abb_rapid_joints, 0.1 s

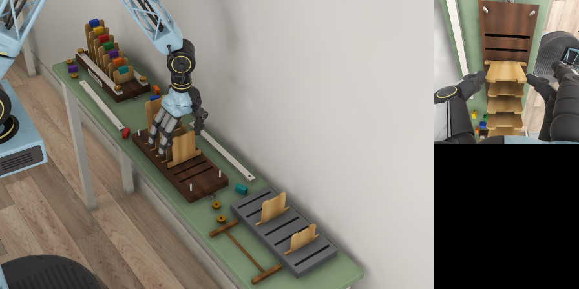R joints 0 31 -17 121 16 31 148, 588 -132 140, -2 -1 -100, -100 -7 2, 76, tips 0 -51 176, 30 94 176, 0 48 178, -30 95 176. Torso joints 569. Base. Camera -61 -1420 1284, 40 66 -63, 86 -51 0
MoveAbsJ [-0.4,31.2,-16.9,120.9,15.7,31.1,148.3], vmax, fine, tool0;
g_MoveTo 76.1;
Set_thumb [0.0,-51.3,175.8];
Set_index [30.3,94.4,176.2];
Set_middle [0.0,48.1,177.8];
Set_ring [-30.3,95.1,176.1];
Set_torso [569.1];
Set_base [0.0,0.0,0.0];

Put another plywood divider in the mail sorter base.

MoveAbsJ [0.2,32.6,-16.2,120.7,16.5,30.1,147.6], vmax, fine, tool0;
g_MoveTo 61.5;
Set_thumb [0.0,-29.1,172.5];
Set_index [30.3,94.3,176.3];
Set_middle [0.0,15.7,171.0];
Set_ring [-30.3,94.8,176.2];
